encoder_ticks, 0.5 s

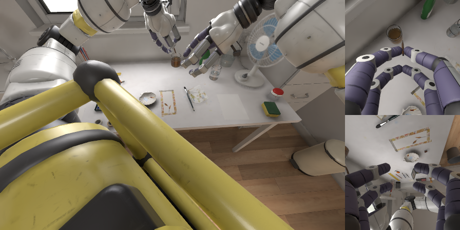R joints 91 -8 -68 68 109 -81 -132, 566 353 257, -32 56 -77, -87 -50 0, 60, tips 29 -43 223, 29 43 222, -29 43 222, -29 -42 222. L joints 75 74 -49 121 -107 97 -45, 676 590 228, 51 12 -85, 11 -99 -8, 1, tips 29 14 234, 29 -12 234, -29 -10 233, -29 10 233. Torso joints 457. Camera 128 49 571, 42 39 -82, 68 -73 0
3084,1957,1279,2823,3290,1121,544,60,29,-43,223,29,43,222,-29,43,222,-29,-42,222,2907,2890,1489,3421,830,3154,1536,1,29,14,234,29,-12,234,-29,-10,233,-29,10,233,457

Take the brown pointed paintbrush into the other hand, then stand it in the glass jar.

3086,1958,1281,2825,3290,1122,546,60,29,-43,223,29,43,223,-29,43,223,-29,-43,223,2950,2817,1435,3387,712,3241,1550,0,29,6,231,29,0,229,-29,1,229,-29,-1,229,454
